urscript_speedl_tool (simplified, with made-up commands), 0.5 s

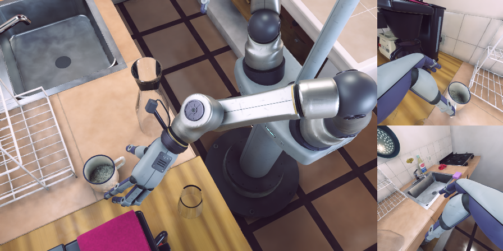R 12 661 757, -46 69 -56, -72 7 69, 106, tips 16 -12 136, 28 115 137, 5 116 138, -18 116 134. L -140 762 279, -66 74 15, 23 1 97, 106, tips 17 12 136, 28 -115 137, 6 -116 138, -18 -116 134. Camera 893, 2 88 47, 100 -2 0

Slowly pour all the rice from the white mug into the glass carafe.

right: speedl(in_tool([0.000, 0.000, 0.000, 0.00, 0.00, 0.00]), a=5)
right: rq_move(0)
right: set_thumb([0.000, 0.000, 0.000])
right: set_index([0.000, 0.000, 0.000])
right: set_middle([0.000, 0.000, 0.000])
right: set_ring([0.000, 0.000, 0.000])
left: speedl(in_tool([0.007, 0.011, 0.095, -0.12, -0.10, 0.12]), a=5)
left: rq_move(0)
left: set_thumb([0.000, -0.004, 0.002])
left: set_index([0.000, 0.006, 0.002])
left: set_middle([0.000, 0.006, 0.000])
left: set_ring([0.000, 0.006, 0.000])
